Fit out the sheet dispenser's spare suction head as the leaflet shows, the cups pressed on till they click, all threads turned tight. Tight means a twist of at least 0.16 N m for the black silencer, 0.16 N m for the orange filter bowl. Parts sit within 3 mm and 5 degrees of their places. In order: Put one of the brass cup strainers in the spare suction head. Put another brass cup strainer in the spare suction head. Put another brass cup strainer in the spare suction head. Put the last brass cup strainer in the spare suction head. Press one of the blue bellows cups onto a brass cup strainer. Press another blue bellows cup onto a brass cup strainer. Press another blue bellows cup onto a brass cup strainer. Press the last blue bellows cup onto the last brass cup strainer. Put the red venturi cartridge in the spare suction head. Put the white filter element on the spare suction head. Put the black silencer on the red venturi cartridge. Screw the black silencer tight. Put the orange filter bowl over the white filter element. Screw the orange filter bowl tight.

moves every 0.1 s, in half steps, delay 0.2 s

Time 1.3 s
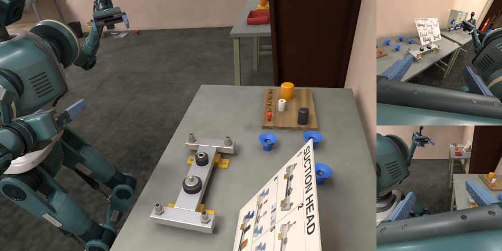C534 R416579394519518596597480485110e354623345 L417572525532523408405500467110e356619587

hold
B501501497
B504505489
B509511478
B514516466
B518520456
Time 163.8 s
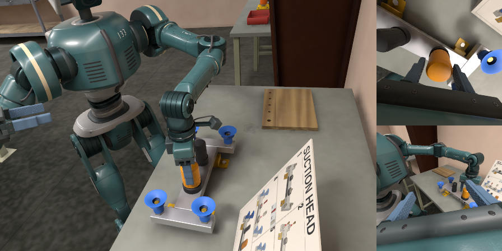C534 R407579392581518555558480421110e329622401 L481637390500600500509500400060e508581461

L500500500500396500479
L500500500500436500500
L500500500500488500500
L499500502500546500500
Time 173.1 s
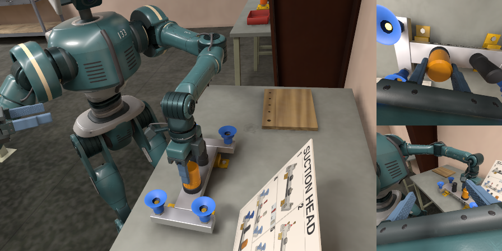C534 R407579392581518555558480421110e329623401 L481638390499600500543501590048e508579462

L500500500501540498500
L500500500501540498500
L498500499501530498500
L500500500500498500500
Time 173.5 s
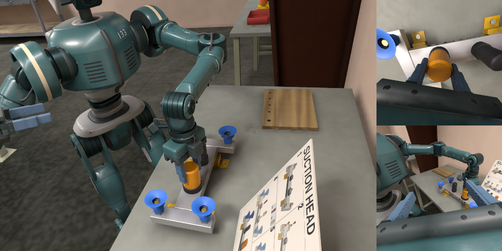C534 R407579392581518555558480421110e329623401 L481638390499600500567501575048e508579462

hold
hold
hold
hold
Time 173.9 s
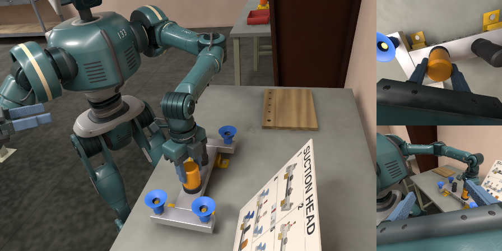C534 R407579392581518555558480421110e329623401 L482638390500600500571500570048e508579461

L499500502499496502514
hold
L500500500500498500500
hold
hold
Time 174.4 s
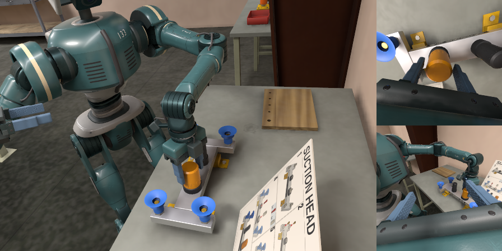C534 R407579392581518555558480421110e329623401 L482638391499600499570501571062e509579462

L500492500
L500480500
L500462500
L501446503500500500523
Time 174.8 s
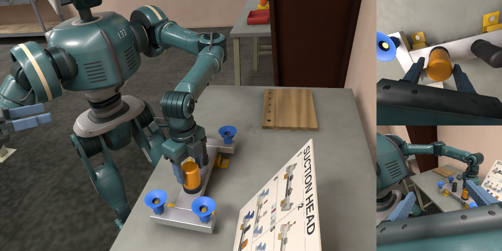C534 R407579392581518555558480421110e329623401 L481637390500600499570501571062e508579462

L505434528
L511428560
L515428579501500503500
L516432586
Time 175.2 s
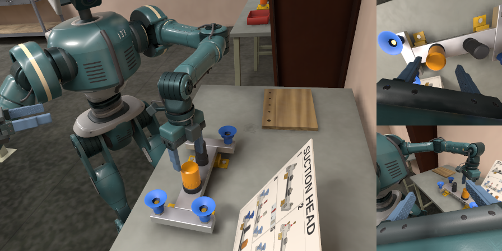C534 R407579392581518555558480421110e329623401 L482627393500600499570500571075e511573463

L517440591
L517446595
L519460600
L520470603
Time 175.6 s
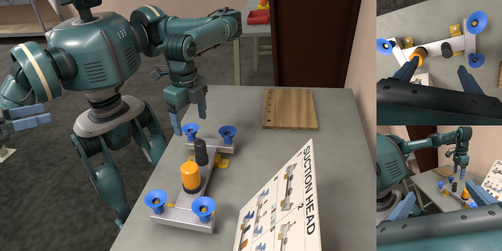C534 R407579392581518555558480421110e329623401 L486612410500600499570501571085e522567477

L521484606
L520496603
L518504593
L515508575
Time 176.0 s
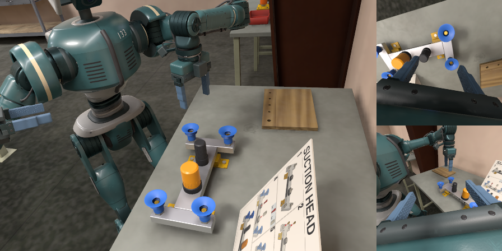C534 R407579392581518555558480421110e329623401 L490605432500600499570501571085e531565495

L509510552
L505508533
L502506514
L500502504
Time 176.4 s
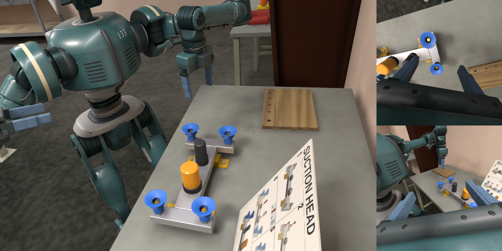C534 R407579392581518555558480421110e329623401 L494607449500600499570501571085e535567511

hold
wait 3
L502502501
L503502499
hold
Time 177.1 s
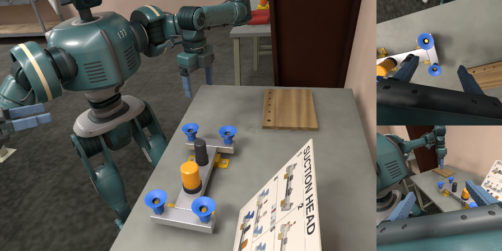C534 R407579392581518555558480421110e329623401 L494607450500600500570500571085e535568512

hold
hold
hold
hold
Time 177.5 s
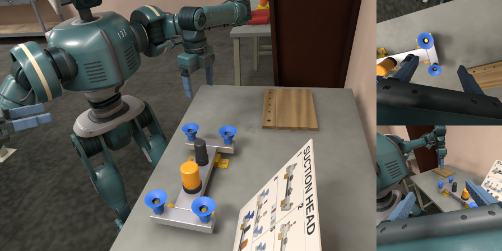C534 R407579392581518555558480421110e329623401 L494607450500600500570500571085e535568513

hold
hold
hold
hold
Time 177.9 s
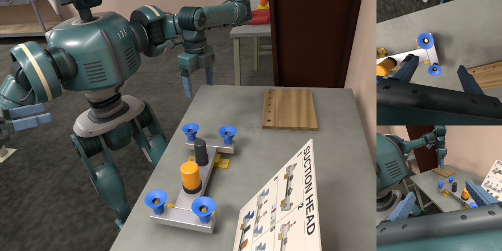C534 R407579392581518555558480421110e329623401 L494607450500600500570500571085e535568513

hold
hold
hold
hold
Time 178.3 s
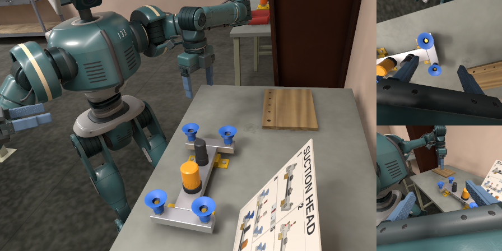C534 R407579392581518555558480421110e329623401 L494607450500600500570500571085e535568513

done
